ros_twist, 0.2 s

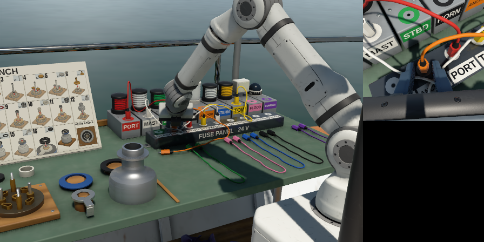R 725 106 912, 64 -30 -71, -43 -90 0, 28. Camera -517 771 1429, 82 -46 -34, -48 -88 3

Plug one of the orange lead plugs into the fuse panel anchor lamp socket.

twist: {linear: {x: -0.060, y: 0.023, z: 0.069}, angular: {x: -0.01, y: -0.04, z: 0.09}}
gripper: {position: 0.028}
